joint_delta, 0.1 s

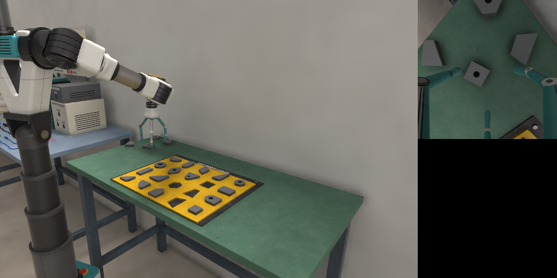R joints 59 28 -67 62 -116 83 -57, 619 -147 39, -1 3 -100, -6 -100 -3, 132, tips 0 -73 200, 63 37 200, -63 36 200. Torso joints 516. Base. Camera -748 -984 572, 89 33 -31, 34 -94 0

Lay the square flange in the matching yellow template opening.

R501483497482495490496501t500500500i500500500m500500500 B500500500
